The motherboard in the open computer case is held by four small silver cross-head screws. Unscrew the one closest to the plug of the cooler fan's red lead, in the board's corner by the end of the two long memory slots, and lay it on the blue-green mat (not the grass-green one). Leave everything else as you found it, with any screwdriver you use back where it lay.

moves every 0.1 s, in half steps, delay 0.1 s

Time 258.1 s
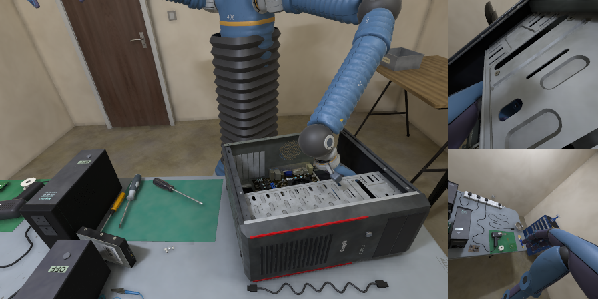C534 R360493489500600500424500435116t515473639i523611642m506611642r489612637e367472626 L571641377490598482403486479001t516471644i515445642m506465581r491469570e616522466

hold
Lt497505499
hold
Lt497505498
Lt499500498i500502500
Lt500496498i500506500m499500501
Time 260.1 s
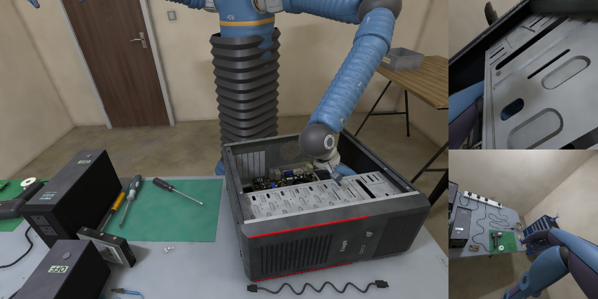C534 R360493489500600500424500435116t515473639i523611642m506611642r489612637e367472626 L571641377490598482403486479000t517467644i515447642m506465581r491469568e616522466

Li500498500
Lt499504500i500496500
Li500496500
Lt499504500i500498500
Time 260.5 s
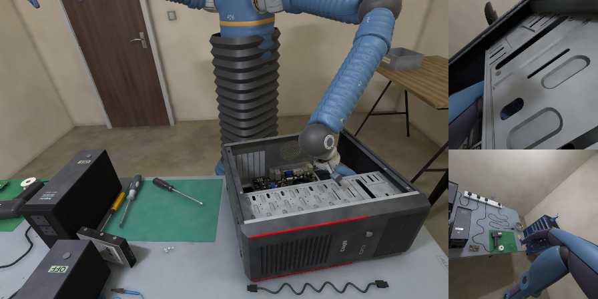C534 R360493489500600500424500435116t515473639i523611642m506611642r489612637e367472626 L571641377490598482403486479000t517468644i515445642m506465581r491469568e616522466

Lt499504500
Lt499504500i500501500
L500496500
Lt499503500m500499499
hold
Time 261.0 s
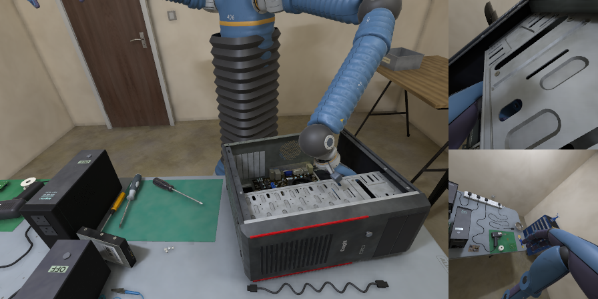C534 R359493489500600500424500435116t515473639i523611642m506611642r489612637e367472626 L571641377490598482403486480001t517471644i516444642m506465581r491469568e616522466

Lt498500500i499501500m501500499r500500502
Lt498495499i499504500
hold
Lt499495499i500505500
Lt499499500i501502499
Lm500501499r500500499
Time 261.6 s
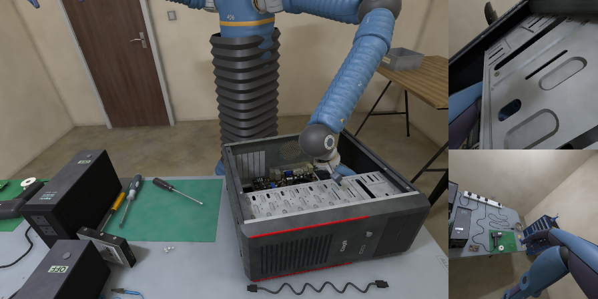C534 R359493489500600500424500435116t515473639i523611642m506611642r489612637e367472626 L571641377490598482403486480000t516467644i515447643m507465581r491469570e616522466

Li500502499m500501498r500500498
Lm500501497
Lt499498500i500501500
hold
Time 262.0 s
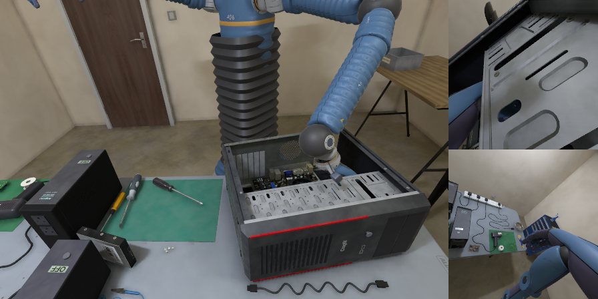C534 R360493489500600500424500435116t515473639i523611642m506611642r489612637e367472626 L571641377490598482403486479000t516468644i515447642m506465580r491469569e616522466

hold
L500492503
L501488501
L501482501
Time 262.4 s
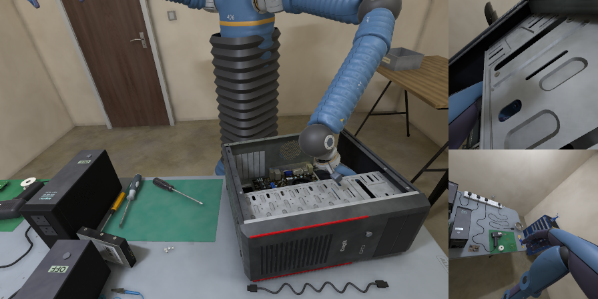C534 R359493489500600500424500435116t515473639i523611642m506611642r489612637e367472626 L571640377490598482403486480000t516468644i516447642m506465580r491469568e616522466

L500472503r500500499
L497448506
L494426511
L481410523
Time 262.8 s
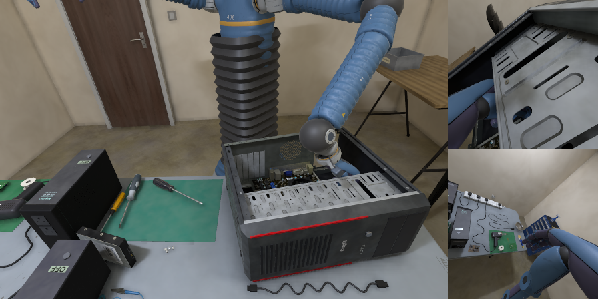C534 R359493489500600500424500435116t515473639i523611642m506611642r489612637e367472626 L570633377490598482403486480000t516468644i516447642m506465580r491469568e621519468

L462404536
L448404538
L439410535
R500498503 L426422526500504500500
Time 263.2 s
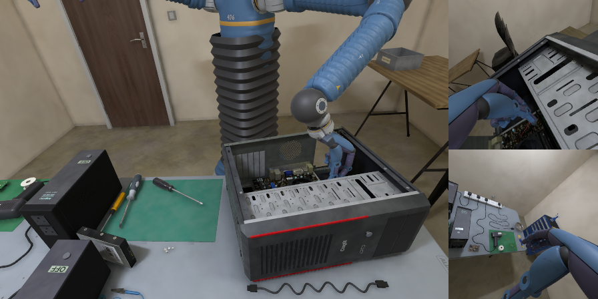C534 R359493490500600500424500435116t515473639i523611642m506611642r489612637e367472626 L562613384490598481403486480000t516468644i516447642m506465580r491469568e625515470

L412434514501506501500e460492478
L402444504501506501500
L395450497500508500500
L397458495501508499500
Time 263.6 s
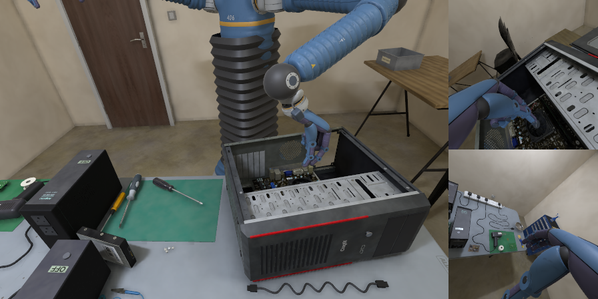C534 R359493489500600501424500435116t515473639i523611642m506611642r489612637e368472626 L543601386489598482402486483000t516468644i516447642m506465580r491469568e615513465

L395462494500508500500
L394466492499508501500
R501496504 L393472494500510500500
L391480490500510500500e400502473
